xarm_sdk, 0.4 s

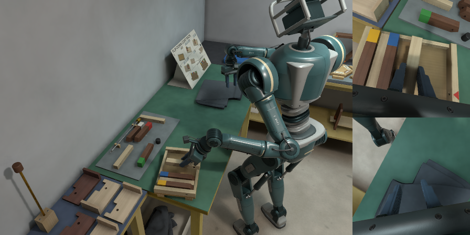R 428 8 141, -19 3 -98, 14 99 0, 40. L 76 557 92, 42 46 -79, 74 -67 0, 24. Base. Camera -663 980 989, 70 -38 -60, -50 -87 -3
right.set_servo_cartesian([428.0, 7.8, 140.7, 180.0, -10.9, 171.7])
right.set_gripper_position(312)
left.set_servo_cartesian([76.2, 556.9, 91.9, 180.0, -38.2, 47.8])
left.set_gripper_position(183)
base.move(0.0, 0.0, 0.0)

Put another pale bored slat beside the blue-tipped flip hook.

right.set_servo_cartesian([428.0, 7.8, 140.8, 180.0, -10.9, 171.7])
left.set_servo_cartesian([67.8, 560.6, 91.2, 180.5, -37.9, 50.0])
left.set_gripper_position(0)
base.move(-0.1, 0.2, 0.0)
